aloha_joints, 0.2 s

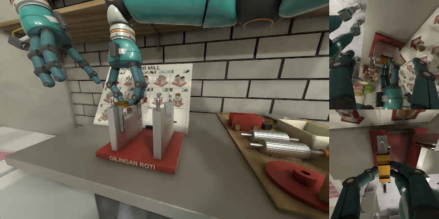R joints 100 33 -68 68 -83 99 3, 520 -37 140, -7 2 -100, -58 -82 2, 21, tips 0 -19 145, 12 18 146, -12 18 146. L joints 91 41 -49 67 -75 98 33, 532 69 196, -13 -41 -90, 96 -29 -1, 126, tips 0 75 146, 12 -74 147, -12 -74 147. Torso joints 481. Base. Head -20 14. Camera 196 -32 187, 91 -33 -24, -34 -94 0
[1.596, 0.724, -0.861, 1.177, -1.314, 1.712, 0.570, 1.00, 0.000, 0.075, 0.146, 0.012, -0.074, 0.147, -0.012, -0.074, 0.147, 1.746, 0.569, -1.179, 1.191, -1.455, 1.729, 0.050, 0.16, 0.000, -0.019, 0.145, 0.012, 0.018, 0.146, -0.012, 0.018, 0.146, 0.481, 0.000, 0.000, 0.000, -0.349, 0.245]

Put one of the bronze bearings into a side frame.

[1.596, 0.723, -0.861, 1.176, -1.314, 1.712, 0.570, 1.00, 0.000, 0.075, 0.146, 0.012, -0.074, 0.146, -0.012, -0.073, 0.147, 1.721, 0.566, -1.189, 1.203, -1.470, 1.703, 0.054, 0.05, 0.000, -0.004, 0.139, 0.012, 0.006, 0.142, -0.012, 0.006, 0.142, 0.481, 0.000, 0.000, 0.000, -0.349, 0.244]
